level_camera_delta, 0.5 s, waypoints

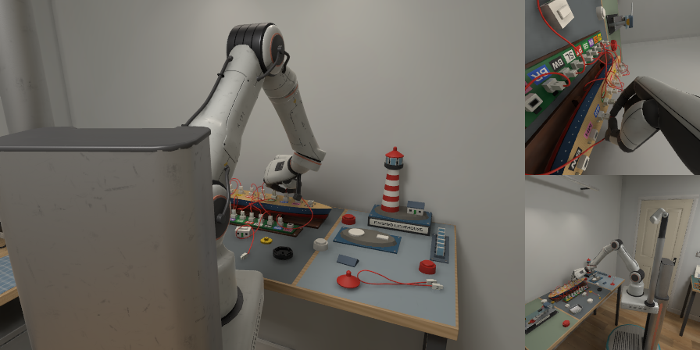R 81 444 1261, 30 68 67, -89 -5 45, 0, tips 23 54 155, 26 78 158, 10 64 89, -14 61 79, -31 59 72. Base. Camera 534, -1 29 96, 100 2 0

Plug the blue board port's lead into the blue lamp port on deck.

R500512497500499501501t505519490i504480487m500499500r500501500l501500500 B500501500
